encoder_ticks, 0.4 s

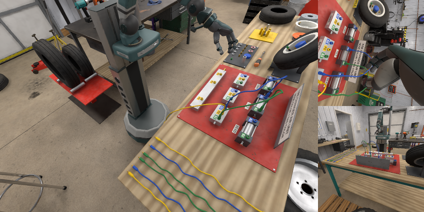R joints -10 12 118 -5 -59, 632 74 1188, 56 -43 -71, 60 80 -1, 27, tips 15 26 125, 24 68 125, 6 68 125. Torso joints 738. Base. Camera 806 -578 1570, -45 44 -78, 77 63 -8
1940,2183,3391,1992,1374,27,15,26,125,24,68,125,6,68,125,738,0,0,2048

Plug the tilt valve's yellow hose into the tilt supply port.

1971,2159,3448,2018,1338,27,15,26,124,24,68,125,6,68,125,738,0,0,2048
